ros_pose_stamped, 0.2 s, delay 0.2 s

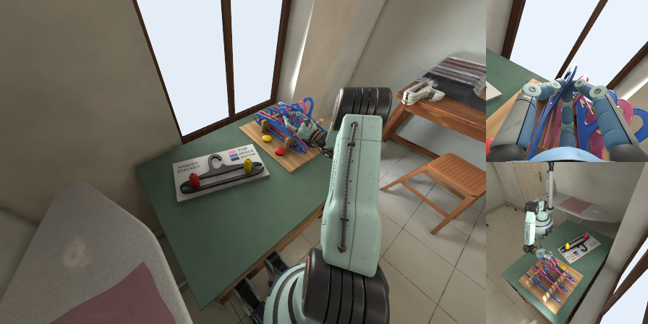R 480 -436 175, 99 9 9, 9 -100 1, 1, tips 0 -11 146, 5 5 146, -7 5 145. Base. Camera 40 162 668, 52 -40 -75, -61 -80 0
pose: {position: {x: 0.4797, y: -0.4356, z: 0.1751}, orientation: {x: -0.675, y: -0.033, z: -0.736, w: 0.028}}
gripper: {position: 0.0009}
thumb: {thumb_x: 0.0000, thumb_y: -0.0106, thumb_z: 0.1465}
index: {index_x: 0.0048, index_y: 0.0047, index_z: 0.1455}
middle: {middle_x: -0.0065, middle_y: 0.0047, middle_z: 0.1452}
base: {forward: 0.0000, left: 0.0000, turn_left: 0.000}

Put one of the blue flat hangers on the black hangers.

pose: {position: {x: 0.4873, y: -0.4349, z: 0.2493}, orientation: {x: -0.675, y: -0.036, z: -0.736, w: 0.031}}
gripper: {position: 0.0000}
thumb: {thumb_x: 0.0000, thumb_y: 0.0021, thumb_z: 0.1401}
index: {index_x: -0.0082, index_y: -0.0053, index_z: 0.1355}
middle: {middle_x: 0.0063, middle_y: -0.0041, middle_z: 0.1365}
base: {forward: 0.0000, left: 0.0001, turn_left: 0.000}
